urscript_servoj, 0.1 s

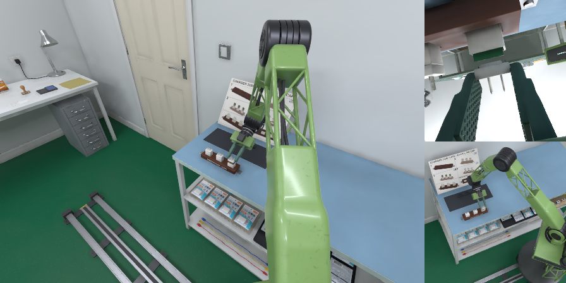R joints 12 49 107 29 81 13, 679 -20 867, -60 62 -50, -71 -70 0, 32. Torso joints 593. Head -9 39. Camera 25 181 1525, 77 -12 -63, -16 -99 0
servoj([0.2178, 0.8582, 1.8623, 0.5021, 1.4064, 0.2241])
rq_move(176)
set_torso([0.593])
set_head([-0.1609, 0.6791])

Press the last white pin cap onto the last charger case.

servoj([0.2183, 0.8618, 1.8586, 0.5015, 1.4063, 0.2238])
rq_move(205)
